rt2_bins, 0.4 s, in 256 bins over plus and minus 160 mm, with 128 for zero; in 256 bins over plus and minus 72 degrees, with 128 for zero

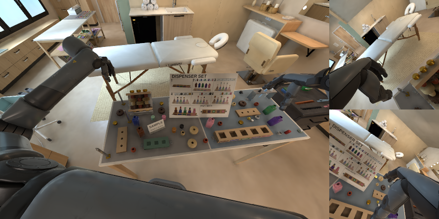R 520 -385 1193, 0 0 -100, 100 9 0, 96, tips 17 -13 122, 29 106 123, 6 107 125, -18 107 121. L 602 418 1132, -2 0 -100, -99 -16 2, 36, tips 17 -19 124, 26 -72 125, 6 -72 125, -15 -72 121. Base. Camera 123 13 1523, 60 10 -79, 17 -99 0

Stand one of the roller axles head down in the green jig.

0 128 128 128 128 128 128 0 128 128 128 128 128 128 128 128 128 128 128 128 143 145 81 129 128 132 177 128 125 128 128 131 128 128 128 128 128 128 128 128 128 128
